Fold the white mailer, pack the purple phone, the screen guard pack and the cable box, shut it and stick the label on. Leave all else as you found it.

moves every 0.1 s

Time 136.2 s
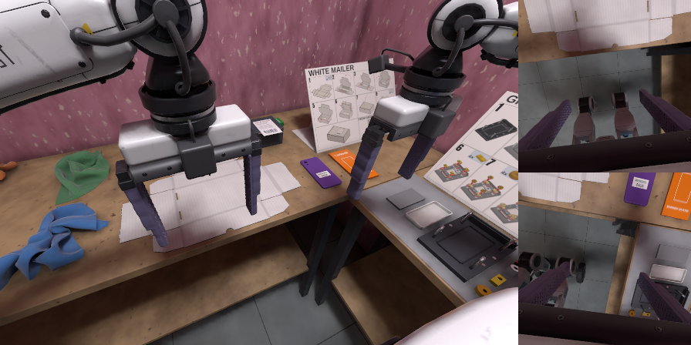C540 R560578324500600500592500540128e621518280 L481574299500600500591500540128e416523265 E476540

R500500500500500500460 L500500500500500500460
R500500500500500500460 L500500500500500500460
R500500500500500500460 L500500500500500500460
hold
R500500500500500500460 L500500500500500500460
R500500500500500500460 L500500500500500500460
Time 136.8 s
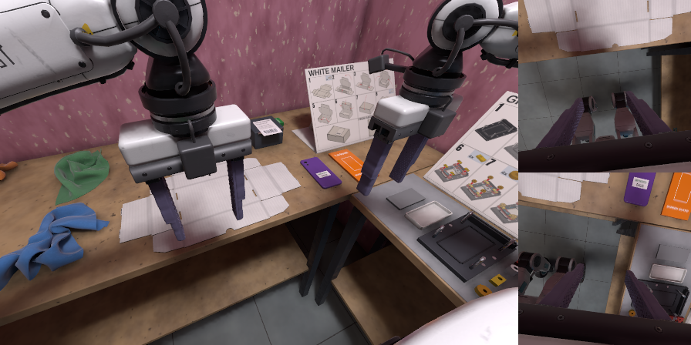C540 R560578324500600500592500540067e621518280 L481574299500600500591500540069e416523265 E476540

R500500500500500500460 L500500500500500500460
R500500500500500500460 L500500500500500500460
R500500500500500500473 L500500500500500500471
hold
hold
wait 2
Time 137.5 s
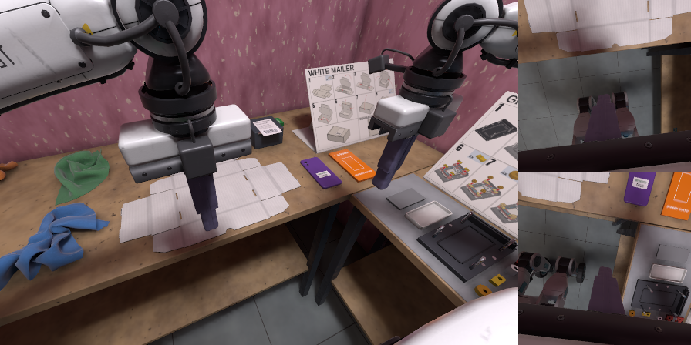C540 R560578324500600500592500540000e621518280 L481574299500600500591500540000e416523265 E476540

L502500499500500499500
L505501498499498498500
L509502497498497495500e498500499
L514503495497495493500e496500498
L518503492495493491500e497501499
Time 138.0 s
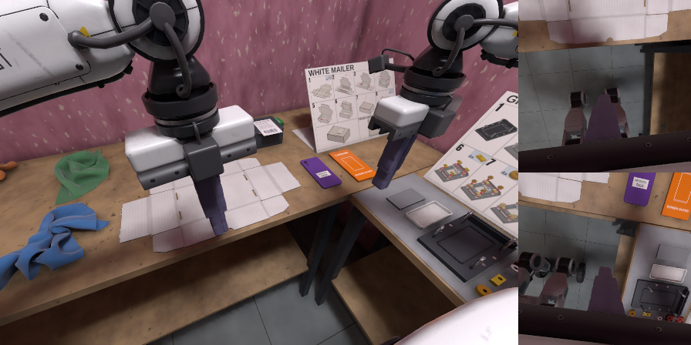C540 R560578324500600500592500540000e621518280 L485575297507600497589495545000e415523265 E476540

L523503490494491488500e496502499
L527501490492489486500e493502497
L531499488490487484500e495502498
L535495488488484483500e493503497
L537491488486481481500e494503498
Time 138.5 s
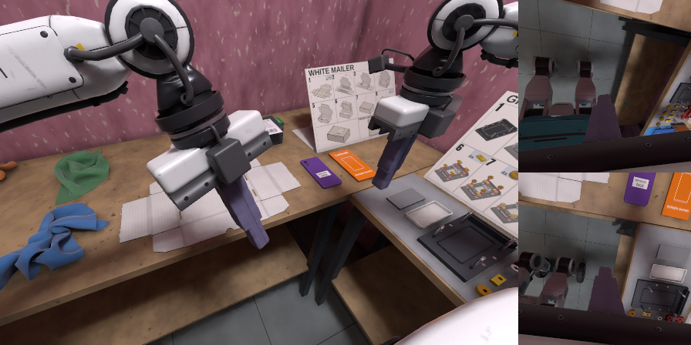C540 R560578324500600500592500540000e621518280 L503574290538591485570482569000e413524264 E476540

L539485490483479480500e492504497
L540480494480476479500e491504496
L539474499478474478500e491503496
L536469506475471478500e489505495
L532465516471469477500e489506495
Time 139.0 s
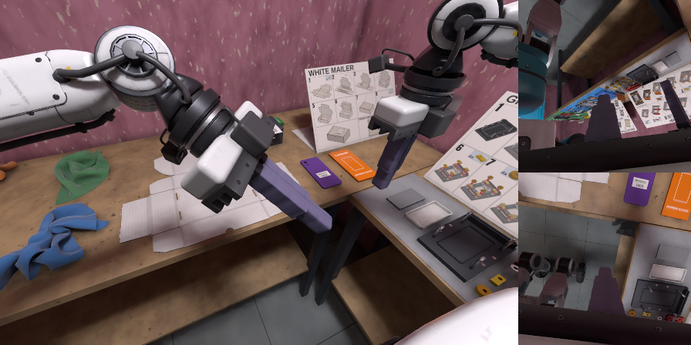C540 R560578324500600500592500540000e621518280 L522563289574565481529495596000e409525262 E476540

L526463526467467476500e489506495
L517463537464465477500e488506494
L507466547462464477500e489505494
L495472558460463476500e488506493
L482482566458461476500
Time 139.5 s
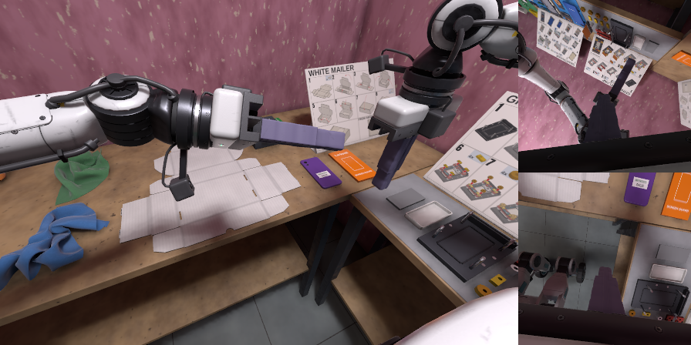C540 R560578324500600500592500540000e621518280 L528543315597519516476567571000e403527259 E476540

L468494571456460476500
L457504570456461476500
L447509564457461474500
L443512552458462473500
L442519537459465474500e488503490
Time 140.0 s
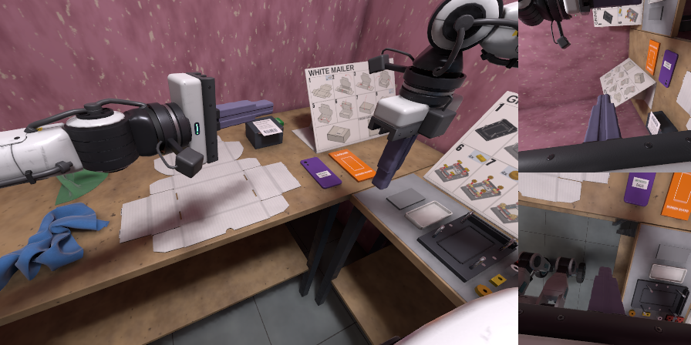C540 R560578324500600500592500540000e621518280 L502547348572513568499598482000e397530255 E476540

L441528525460467475500e487505489
L442540512460468477500e489504490
L444548500460468479500e489504490
L445552489460467481500
L444551480460466482500
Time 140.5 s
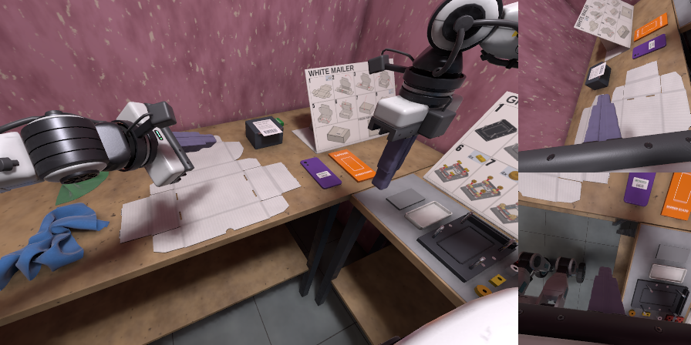C540 R560578324500600500592500540000e621518280 L471571349536550579560552439000e390533249 E476540

L442548474462463482500e492495490
L442541468464461483500e493492490
L446533463467461485500e495490491
L453526458469462488500e496490492
L462521454472465491500e496491492
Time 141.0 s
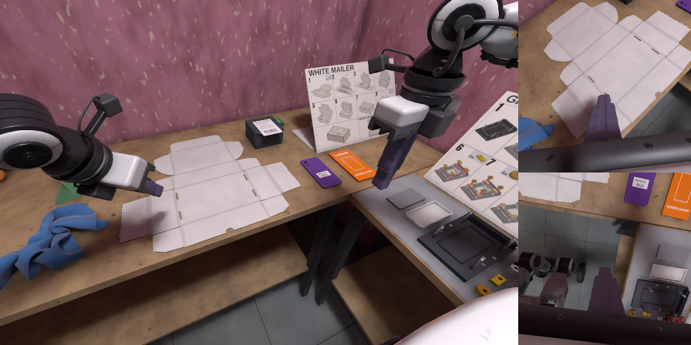C540 R560578324500600500592500540000e621518280 L443590329508587549599500484000e386530243 E476540

L469515454475468493500
L474510455477471494500
L479505458480474496500
L484501462482478497500
L489499467485482498500
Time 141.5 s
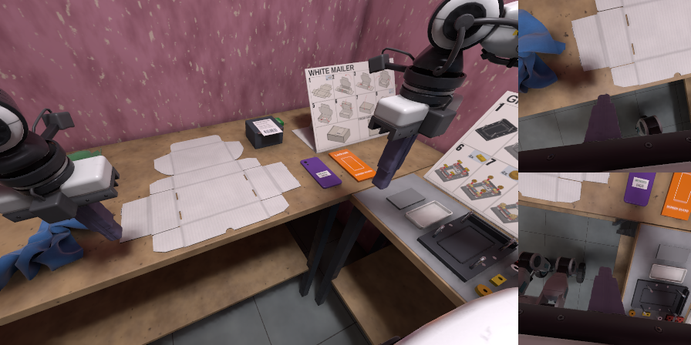C540 R560578324500600500592500540000e621518280 L431594306501599514594495534000e383527238 E476540

L491498473488485499500
L493498479490489500500
L496498485492492500500
L498498491495495500500
L499499496
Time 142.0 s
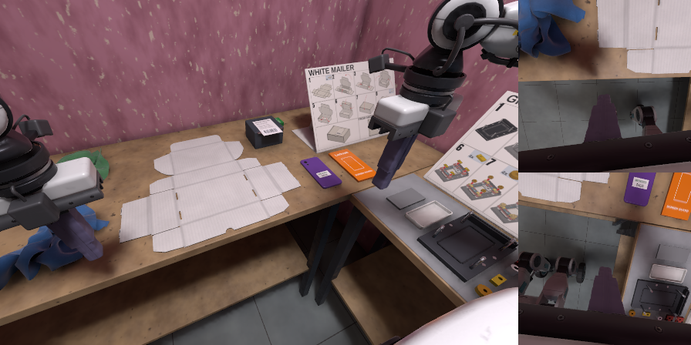C540 R560578324500600500592500540000e621518280 L428593297500600500587500549000e383526237 E476540

hold
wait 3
R498501498499500501500
R494503496498500503500
R490504494497500505500
R486505491496500507500e502505500
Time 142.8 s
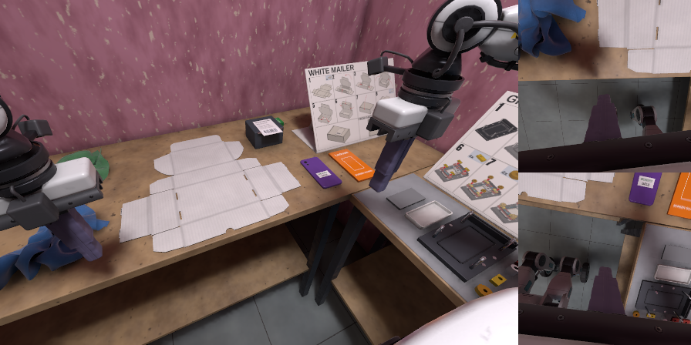C540 R558579322496600497591505540000e622520281 L428593297500600500587500549000e383526237 E476540

R482506488494500509500e502505500
R478506485493500511500e503508500
R474506483492500513500e503511500
R470503482491501515500e503511500
R467500480490501517500e504515500
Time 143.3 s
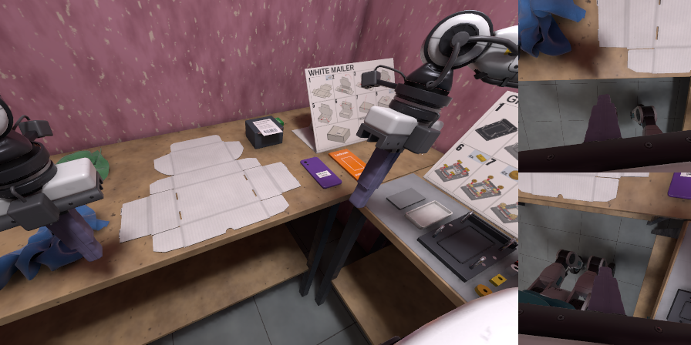C540 R545582314474595484588530537000e623524281 L428593297500600500587500549000e382526237 E476540

R464497478488502518500e505516500
R462494477487503520500e504518500
R460488477485504521500e504519500
R458482478484506523500e503522500
R458476481482507524500e504523499
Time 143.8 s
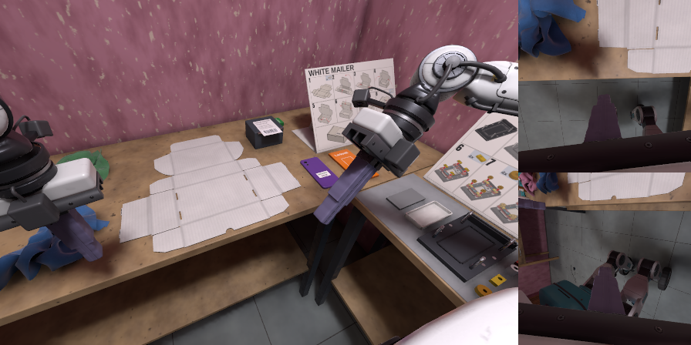C540 R524577302440572466571568519000e625533281 L428593297500600500587500549000e383526237 E476540

R459469485481509525500e502524498
R461465490479510525500
R463460496477511525500
R468458503474513524500e501524499
R473457512472514523500e501516498
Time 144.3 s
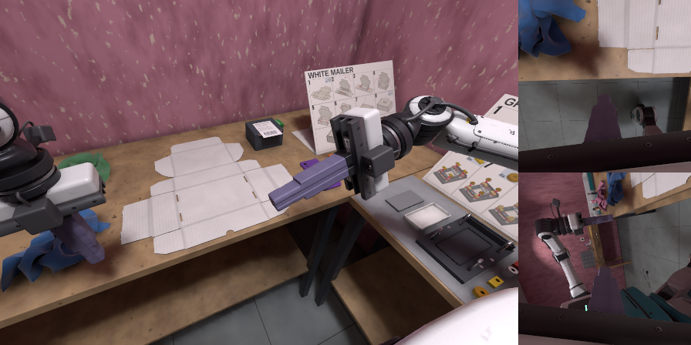C540 R504558298410521462532591475000e625548280 L428594297500600500587500549000e382527237 E476540

R478460521470515521500e498525499
R483463529468516520500e496530498
R487473535465516517500e496529497
R490484541462515515500e494530498
R492497544459513512500e492531498
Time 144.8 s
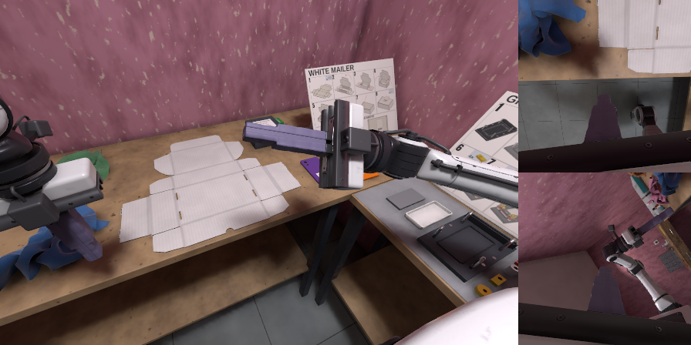C540 R495540314404472493488560421000e623561280 L428593297500600500587500549000e383526237 E476540

R492512543456511509500e491531497
R490526540453509506500e489530497
R486540534448505503500e488528498
R483552526443500501500
R480561518437497500500
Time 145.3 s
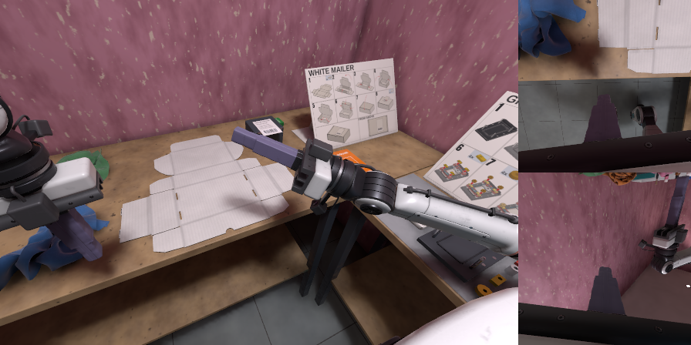C540 R488556334408476532475471408000e617576279 L428593297500600500587500549000e383526237 E476540

R481562513434495500500
R486554509437496501500
R493544509443500501500
R498536511448503501500e494499510
R503529513452505501500e497489514
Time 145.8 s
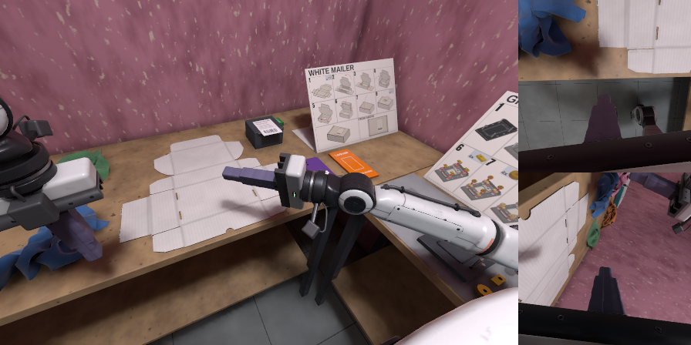C540 R482583340407513535481403487000e612580284 L428593297500600500587500549000e382526237 E476540

R507524515455507501500e498488512
R509521514456510502500e498490510
R510519514456512502500e499489510
R511517513457513502500e498489510
R512514512458514502500e498489510
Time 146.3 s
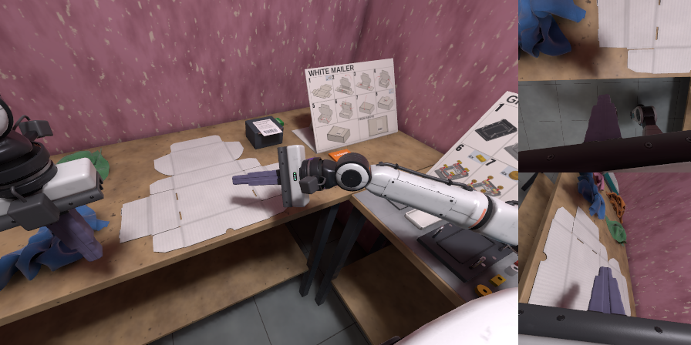C540 R486595347412537530492426567000e611574290 L428593297500600500587500549000e383526237 E476540

R513512510459516501500e499489509
R514510509460517501500e498488509
R513508507461517501500e498489508
R512507504462518500500e496490509
R510506501463518499500e496488510
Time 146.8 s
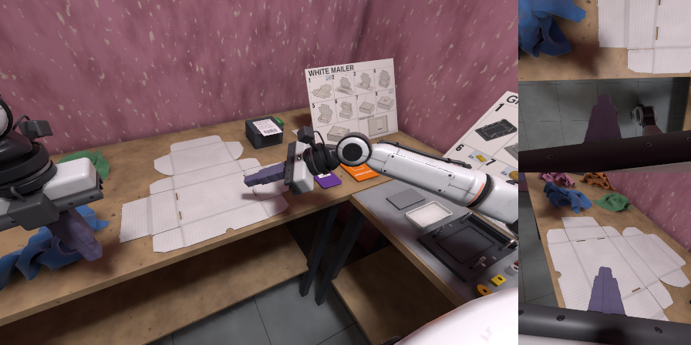C540 R493600351419555522521492597000e610568295 L428593297500600500587500549000e382526237 E476540

R508504498464517498500e494489511
R505503494465516496500e491490513
R501503490468513494500e488490515
R497502487474510491500e485489517
R494502485481506489500e483488518
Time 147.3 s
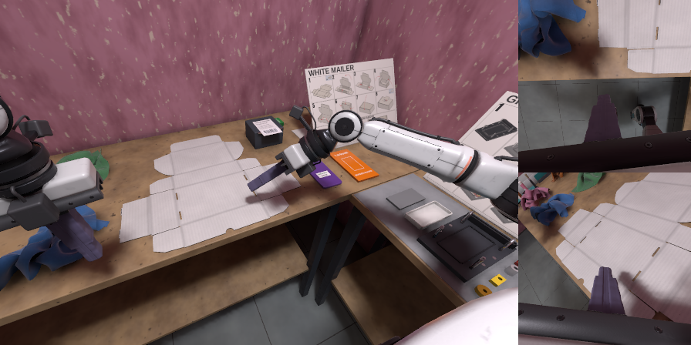C540 R495602347429570504548544576000e605562302 L428593297500600500587500549000e382526237 E476540

R494502484486503488500e481487518
R496502486490501488500e482486516
R499501488492500487500e482485515
R501500490494500486500e481483515
R503499493496501486500e482483513
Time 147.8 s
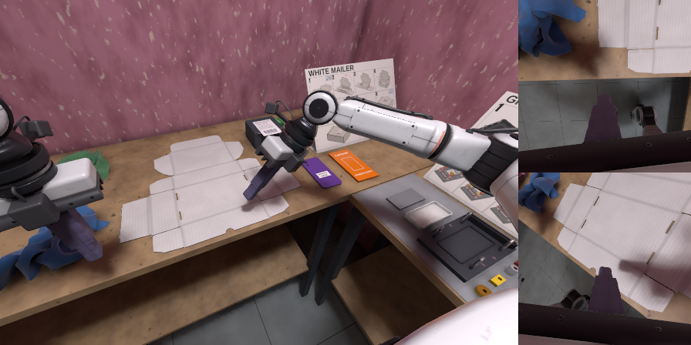C540 R493603340447585491561545565000e595554311 L428593297500600500587500549000e382526237 E476540

R506498495497502486500e484481511
R508497497499503486500e486481509
R510495499500503486500e486481508
R511494500500503487500e487480507
R511494502500504488500e488481505
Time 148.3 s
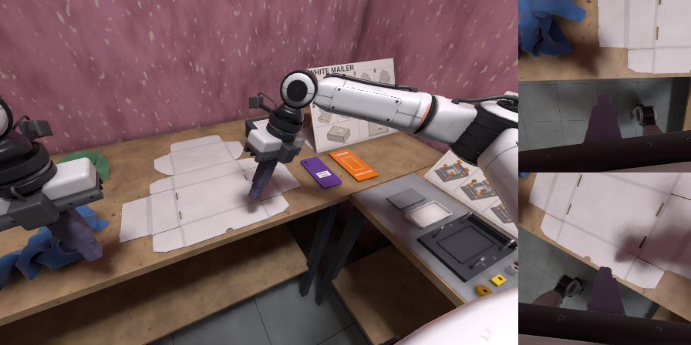C540 R498601339468594491573531561000e587544316 L428593297500600500587500549000e383526237 E476540

R512493503501504488500e489482504
R512493503502504489500e490482503
R511493504502504490500e491483502
R510492504502504491500e493485501
R510492504502504492500e493487501
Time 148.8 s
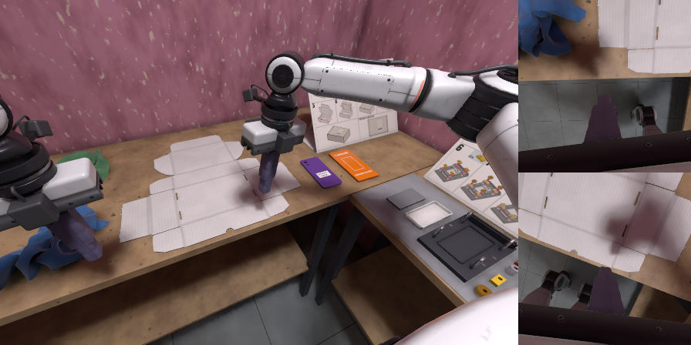C540 R504597341489599496583512554000e582534318 L428593297500600500587500549000e383526237 E476540

R510493503502504493500e496490500
R508494503502503494500e496491500
R507495503502502495500e496492500
R505496502502502497500e497494500
R503497501501502498500e498496500
